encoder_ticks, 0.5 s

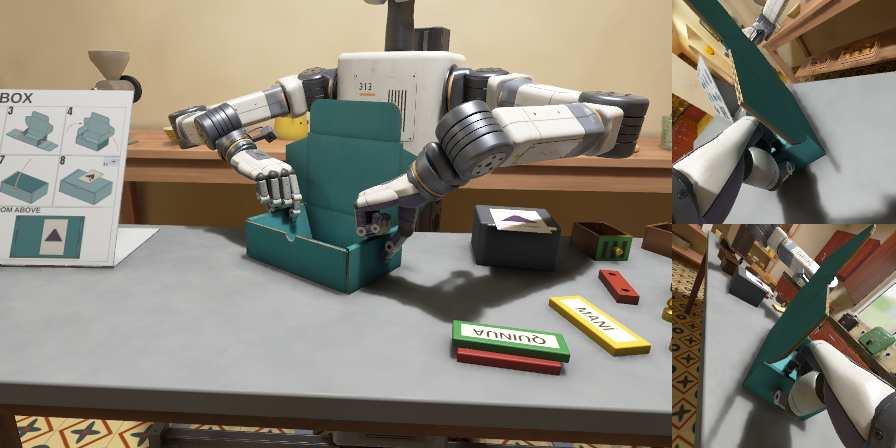R joints 69 41 -73 103 99 -45 -29, 521 -10 48, 7 31 -95, 18 93 32, 5, tips 16 33 123, 16 63 124, 7 44 63, -10 43 57, -21 41 52. L joints 81 47 -83 77 127 -75 -76, 566 195 41, -1 -14 -99, 15 98 -14, 0, tips 16 -38 123, 16 -55 124, 6 -45 61, -10 -43 56, -22 -42 51. Torso joints 579. Base. Camera 1151 444 287, -83 -46 -31, -49 87 1
2835,2513,1218,3215,3176,1536,1715,5,16,33,123,16,63,124,7,44,63,-10,43,57,-21,41,52,2970,2585,1108,2922,3497,1197,1181,0,16,-38,123,16,-55,124,6,-45,61,-10,-43,56,-22,-42,51,579,0,0,2048

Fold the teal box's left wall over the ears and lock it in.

2818,2508,1219,3202,3182,1545,1695,8,15,33,122,16,66,124,7,45,62,-10,43,56,-21,42,51,2958,2578,1101,2908,3494,1196,1171,0,21,-74,103,24,-21,103,6,-45,62,-10,-43,56,-22,-42,51,578,0,0,2048
